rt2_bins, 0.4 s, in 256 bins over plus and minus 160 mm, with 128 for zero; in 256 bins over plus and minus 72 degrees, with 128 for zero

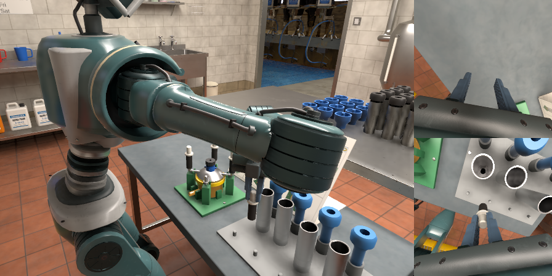R 300 -285 176, 0 0 -100, 58 -82 0, 15. L 369 330 133, 0 0 -100, 79 -62 0, 46. Base. Camera -132 -722 601, 50 76 -40, 84 -55 1

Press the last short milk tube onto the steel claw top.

0 129 200 143 128 128 131 255 128 128 128 128 128 128 147 128 128 128
